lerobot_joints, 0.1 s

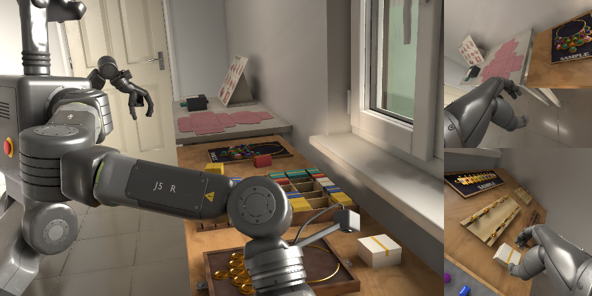R joints 100 127 -100 64 59 -63 67, -51 -871 67, 0 0 -100, -50 -87 0, 46, tips 15 16 124, 24 78 126, 7 77 125, -10 40 66, -21 39 59. L joints 55 47 -19 115 49 -102 31, 515 300 173, 0 0 -100, -100 0 0, 47, tips 15 -16 125, 24 -78 126, 6 -78 126, -10 -40 66, -22 -39 59. Torso joints 191. Base. Camera -340 -1070 466, 65 71 -28, 72 -69 -8
{"right_j1.pos": 99.5, "right_j2.pos": 127.3, "right_j3.pos": -100.0, "right_j4.pos": 64.5, "right_j5.pos": 59.4, "right_j6.pos": -63.4, "right_j7.pos": 67.4, "right_grip.pos": 48, "right_thumb_x.pos": 15.1, "right_thumb_y.pos": 16.4, "right_thumb_z.pos": 123.9, "right_index_x.pos": 23.6, "right_index_y.pos": 77.5, "right_index_z.pos": 125.5, "right_middle_x.pos": 6.7, "right_middle_y.pos": 77.4, "right_middle_z.pos": 125.5, "right_ring_x.pos": -9.5, "right_ring_y.pos": 40.2, "right_ring_z.pos": 66.1, "right_little_x.pos": -21.0, "right_little_y.pos": 39.1, "right_little_z.pos": 59.2, "left_j1.pos": 55.0, "left_j2.pos": 47.1, "left_j3.pos": -19.1, "left_j4.pos": 114.9, "left_j5.pos": 48.7, "left_j6.pos": -101.9, "left_j7.pos": 31.4, "left_grip.pos": 49, "left_thumb_x.pos": 14.9, "left_thumb_y.pos": -15.8, "left_thumb_z.pos": 124.7, "left_index_x.pos": 23.9, "left_index_y.pos": -78.0, "left_index_z.pos": 125.5, "left_middle_x.pos": 5.8, "left_middle_y.pos": -78.2, "left_middle_z.pos": 125.8, "left_ring_x.pos": -9.6, "left_ring_y.pos": -40.5, "left_ring_z.pos": 65.6, "left_little_x.pos": -21.5, "left_little_y.pos": -39.5, "left_little_z.pos": 59.1, "t1.pos": 191.3, "forward.pos": 0.0, "left.pos": 0.0, "turn_left.pos": 0.0}

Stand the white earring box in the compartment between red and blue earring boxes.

{"right_j1.pos": 100.2, "right_j2.pos": 127.0, "right_j3.pos": -101.3, "right_j4.pos": 64.2, "right_j5.pos": 59.0, "right_j6.pos": -63.3, "right_j7.pos": 68.9, "right_grip.pos": 48, "right_thumb_x.pos": 15.2, "right_thumb_y.pos": 16.3, "right_thumb_z.pos": 123.9, "right_index_x.pos": 23.5, "right_index_y.pos": 77.7, "right_index_z.pos": 125.5, "right_middle_x.pos": 6.7, "right_middle_y.pos": 77.5, "right_middle_z.pos": 125.4, "right_ring_x.pos": -9.6, "right_ring_y.pos": 39.9, "right_ring_z.pos": 65.8, "right_little_x.pos": -20.7, "right_little_y.pos": 39.1, "right_little_z.pos": 59.3, "left_j1.pos": 55.0, "left_j2.pos": 47.1, "left_j3.pos": -19.1, "left_j4.pos": 114.9, "left_j5.pos": 48.7, "left_j6.pos": -101.9, "left_j7.pos": 31.4, "left_grip.pos": 49, "left_thumb_x.pos": 14.9, "left_thumb_y.pos": -15.9, "left_thumb_z.pos": 124.7, "left_index_x.pos": 23.8, "left_index_y.pos": -78.2, "left_index_z.pos": 125.5, "left_middle_x.pos": 5.9, "left_middle_y.pos": -78.2, "left_middle_z.pos": 125.8, "left_ring_x.pos": -9.6, "left_ring_y.pos": -40.5, "left_ring_z.pos": 65.7, "left_little_x.pos": -21.3, "left_little_y.pos": -39.1, "left_little_z.pos": 58.3, "t1.pos": 191.3, "forward.pos": 0.0, "left.pos": -0.1, "turn_left.pos": 0.0}
